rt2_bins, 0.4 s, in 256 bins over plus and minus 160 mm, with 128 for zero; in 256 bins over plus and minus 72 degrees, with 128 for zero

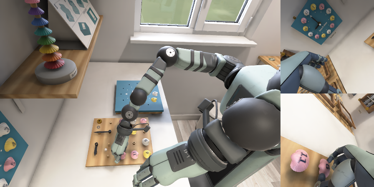R 593 -13 18, 0 0 -100, 57 82 1, 18, tips 13 17 91, 14 59 91, 5 37 59, -8 34 53. L 527 195 334, 0 0 -100, -100 0 0, 81, tips 13 10 103, 18 -89 104, 3 -89 105, -11 -90 102. Base. Camera 615 303 672, -19 -72 -67, -98 19 7

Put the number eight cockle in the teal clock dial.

0 128 128 138 128 128 128 246 127 129 128 127 127 128 128 128 128 128 129 126 128 128 128 128 128 128 0 128 128 128 128 128 128 128 128 128 128 128 128 128 128 128
